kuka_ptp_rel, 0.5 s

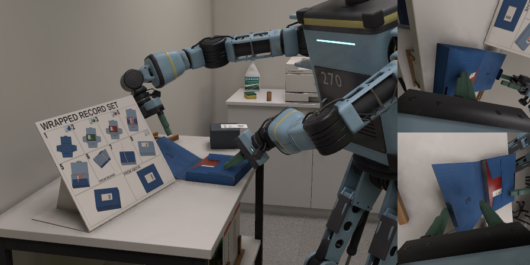R joints 98 43 -101 44 116 -93 -46, 524 -422 103, -31 31 -90, -63 64 44, 71. L joints 76 0 -106 98 6 -61 -12, 380 -190 45, 56 -55 -62, 43 -45 78, 0. Torso joints 476. Base. Camera 1131 1269 564, -40 -89 -24, -91 41 -1

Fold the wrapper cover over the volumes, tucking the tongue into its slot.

R: PTP_REL {A1 2.24, A2 3.71, A3 -0.25, A4 8.87, A5 -2.12, A6 2.31, A7 5.57}
R: GRIP(70.4)
